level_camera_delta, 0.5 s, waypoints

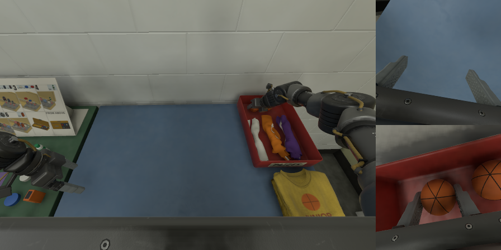R 393 679 616, -6 87 50, 100 5 4, 54. L -378 523 158, 31 95 1, -63 20 75, 105. Base. Head 0 54. Camera 1509, 0 81 58, 100 0 0

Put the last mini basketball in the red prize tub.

R499501500500500500520 L500500500 E500500
